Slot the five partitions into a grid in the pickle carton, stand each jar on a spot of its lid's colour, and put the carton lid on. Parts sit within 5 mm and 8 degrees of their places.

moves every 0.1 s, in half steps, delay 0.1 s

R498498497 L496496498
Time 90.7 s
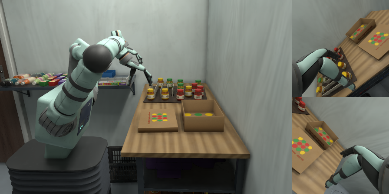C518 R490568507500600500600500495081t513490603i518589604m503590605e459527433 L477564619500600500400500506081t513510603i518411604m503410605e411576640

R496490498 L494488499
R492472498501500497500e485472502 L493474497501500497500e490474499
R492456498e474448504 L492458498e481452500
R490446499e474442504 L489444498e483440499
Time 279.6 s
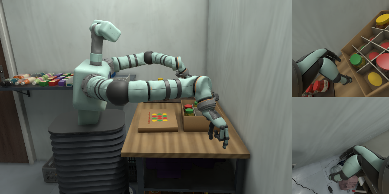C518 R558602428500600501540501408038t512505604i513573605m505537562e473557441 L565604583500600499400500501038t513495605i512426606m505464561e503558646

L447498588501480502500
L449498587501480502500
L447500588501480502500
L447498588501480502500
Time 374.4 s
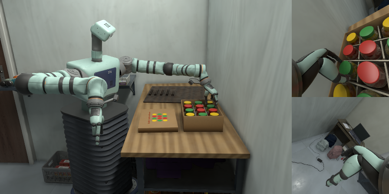C518 R452603449500600500504500400057t512492604i513586605m505537562e375555478 L587613554500600500437500577033t513492604i514431605m505462553e537578637

R547500600501474502500 L449448528t500515500i500484499m500501506
R548500602502474499500 L431466537500498500500i500490499m500500505
R548498602502474499500 L421486541i500496500m500499504
R549498599500474500500 L418496543501498502500
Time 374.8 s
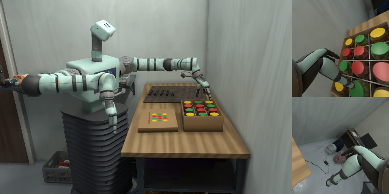C518 R463604471500600500524500403057t512492604i513586605m505537562e382557476 L575605560501600499436501577056t513507604i513413604m505464560e538572647

R548500598500474500500 L415500542501498502500
R546500599502474499500 L415500542501498502500
R546500599502474499500 L415498542501498502500
R546500599502474499500 L414496543501498502500
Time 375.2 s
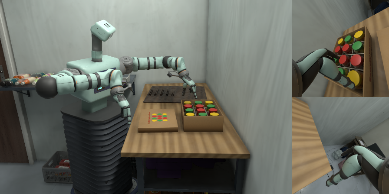C518 R474604492500600500543500410057t512492604i513586605m505537562e397559475 L557605569501600500435501576057t513508604i513414605m505463562e536570660

R546500599500474500500 L415500542501498502500
R546500599500474500500 L417508541501496502500
R546504594502474499500 L423518539
R537528581502480499500 L446536527
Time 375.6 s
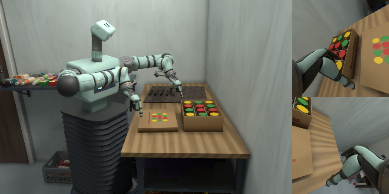C518 R484605514500600499560500420057t512492604i513586605m505537562e416559478 L539607578501600500433501574057t513508604i513414605m505463562e534566669

R528554563502486499500 L468556513
R514564534502492499500 L486560504
R501564509 L496554500
R497556499 L497544499
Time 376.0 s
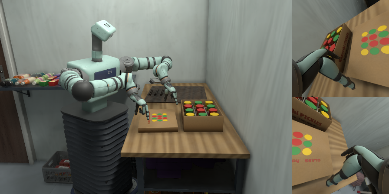C518 R490617526500600500567500426057t512492604i513586605m505537562e429567483 L533619581501600500433500574057t513508604i513414605m505463562e533571671

R496544500 L496534500
R496524500 L496518500
hold
L498498501
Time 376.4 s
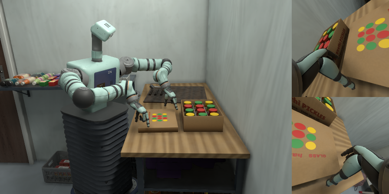C518 R490626525500600500567500426057t512492604i513586605m505537562e429574483 L533626580500600500433500574057t513508604i513414605m505463562e533576671

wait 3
L497496499
R497496499 L496496498
hold
hold
